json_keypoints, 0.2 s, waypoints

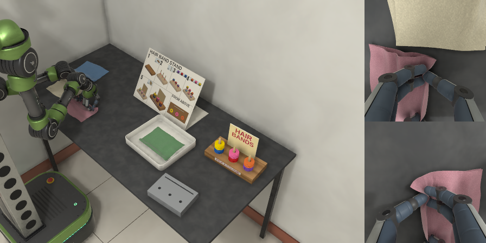R 452 -57 797, -8 0 -100, -100 1 8, 0, tips 0 -5 141, 12 7 144, -12 7 144. L 455 63 797, -8 0 -100, 100 -1 -8, 0, tips 0 5 141, 12 -7 144, -12 -7 144. Base. Camera -395 -1522 2214, 53 49 -69, 67 -74 0
{"right": {"points": [461.7, -57.3, 916.5, 462.2, -57.6, 796.0, 442.3, -57.4, 797.6], "thumb": [0.0, -5.2, 141.0], "index": [11.5, 6.6, 143.9], "middle": [-11.5, 7.0, 143.7]}, "left": {"points": [463.6, 63.6, 916.3, 464.5, 63.3, 795.9, 444.6, 63.4, 797.4], "thumb": [0.0, 4.9, 141.2], "index": [11.5, -6.8, 143.9], "middle": [-11.5, -7.0, 143.5]}, "base": [0.0, 0.0, 0.000]}

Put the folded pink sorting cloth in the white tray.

{"right": {"points": [459.9, -57.9, 915.1, 461.4, -58.2, 794.7, 441.5, -58.1, 796.1], "thumb": [0.0, 3.9, 136.9], "index": [11.5, -2.3, 140.8], "middle": [-11.5, -1.0, 140.4]}, "left": {"points": [459.9, 63.8, 916.3, 461.7, 63.4, 795.9, 441.8, 63.5, 797.3], "thumb": [0.0, -4.2, 136.9], "index": [11.5, 3.0, 140.2], "middle": [-11.5, 1.7, 140.8]}, "base": [0.1, 0.6, 0.000]}
